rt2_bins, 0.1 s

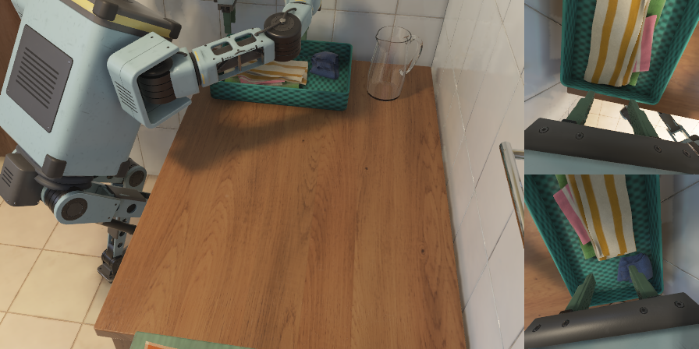R 652 -222 179, -1 0 -100, 81 59 -1, 60. L 506 -34 184, 0 0 -100, -80 -60 0, 59. Base. Camera -506 -1210 1021, 50 51 -70, 71 -70 0

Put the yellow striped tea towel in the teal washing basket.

1 128 128 128 128 128 128 115 128 128 128 128 128 128 117 128 128 128
